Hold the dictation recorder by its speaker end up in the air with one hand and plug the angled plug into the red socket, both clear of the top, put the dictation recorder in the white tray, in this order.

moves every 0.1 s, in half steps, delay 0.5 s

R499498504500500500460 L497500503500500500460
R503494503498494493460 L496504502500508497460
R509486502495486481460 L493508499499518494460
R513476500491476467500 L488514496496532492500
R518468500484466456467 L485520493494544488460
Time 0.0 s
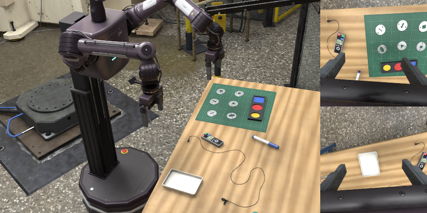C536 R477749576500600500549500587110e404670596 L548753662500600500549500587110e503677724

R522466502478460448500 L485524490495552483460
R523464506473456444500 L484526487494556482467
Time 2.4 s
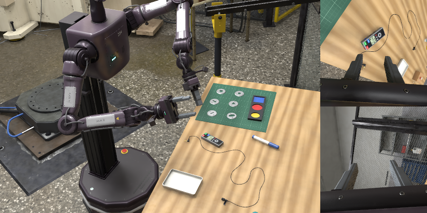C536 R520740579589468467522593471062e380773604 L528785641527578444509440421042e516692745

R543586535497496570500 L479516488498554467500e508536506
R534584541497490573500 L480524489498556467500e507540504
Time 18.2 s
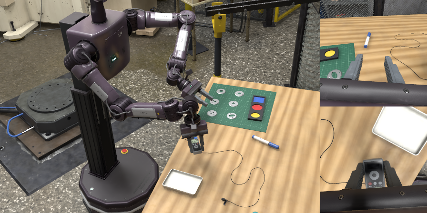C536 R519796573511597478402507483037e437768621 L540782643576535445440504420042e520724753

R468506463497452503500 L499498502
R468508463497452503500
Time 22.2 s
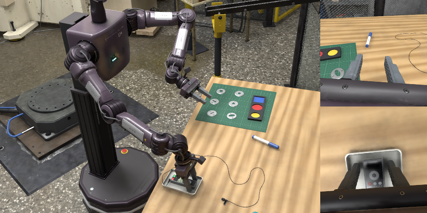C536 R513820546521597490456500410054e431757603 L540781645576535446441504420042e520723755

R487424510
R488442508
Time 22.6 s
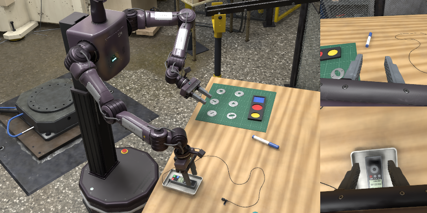C536 R512809547522597489456500410054e432757604 L540781645576535446441504420042e520723755

R499496504499500502500
hold
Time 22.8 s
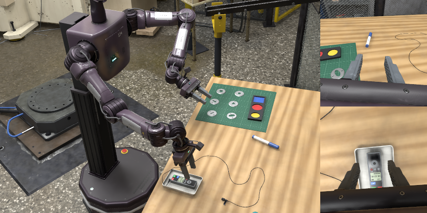C536 R511800548522597489456500410054e434757605 L540781645576535446441504420042e520723755

hold
hold
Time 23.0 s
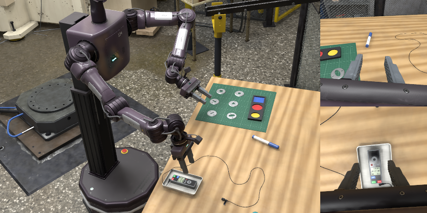C536 R510793548522597489456500410054e436756606 L540781645576535446441504420042e520723755

hold
R495498503
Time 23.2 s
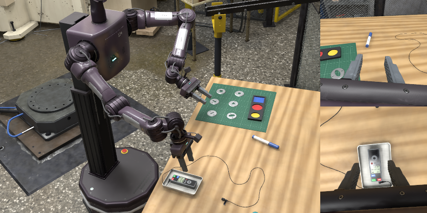C536 R510792548521597490456500410054e436755606 L540781645576535446441504420042e520723755

hold
hold
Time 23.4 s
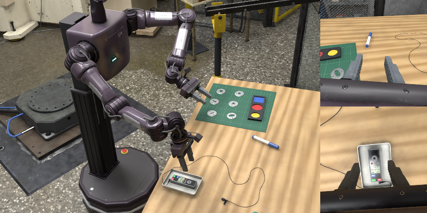C536 R510792548521597489456499410054e436755606 L540781645576535446441504420042e520723754

hold
hold
hold
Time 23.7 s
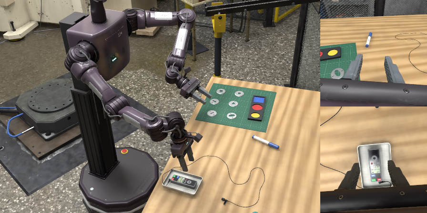C536 R510792548521597489456499410054e436755606 L540781645576535446441504420042e520723754

hold
hold
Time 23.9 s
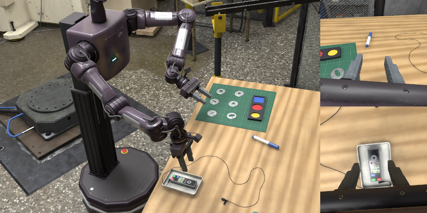C536 R509792548521597489456499410054e436755607 L540781645576535446441504420042e520723755

hold
hold
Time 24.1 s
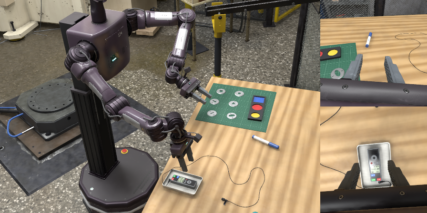C536 R509792548521597489456499410054e436755607 L540781645576535446441504420042e520723755

hold
hold
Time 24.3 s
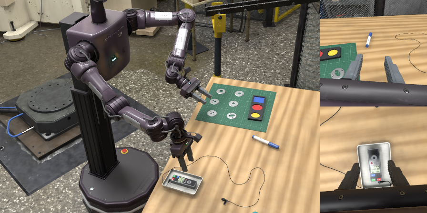C536 R509792548521597489456499410054e436755607 L540781645576535446441504420042e520723755

hold
hold
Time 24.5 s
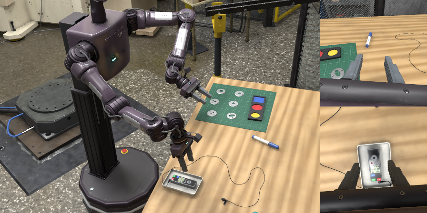C536 R509792548521597489456499410054e436755607 L540781645576535446441504420042e520723755

done
